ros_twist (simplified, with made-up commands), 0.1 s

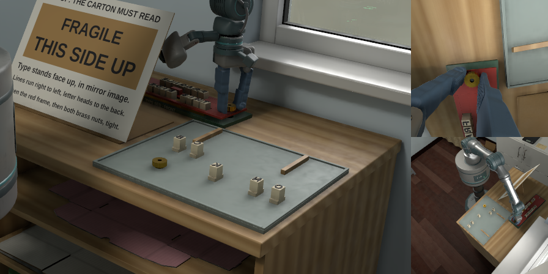R 715 44 38, 0 -1 -100, -99 16 0, 28. Base. Camera -241 -1151 576, 56 74 -37, 81 -58 6

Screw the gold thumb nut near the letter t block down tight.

twist: {linear: {x: 0.014, y: 0.029, z: 0.000}, angular: {x: 0.02, y: 0.01, z: -2.04}}
gripper: {position: 0.018}
cmd_vel: {linear: {x: 0.000, y: 0.000}, angular: {z: 0.00}}
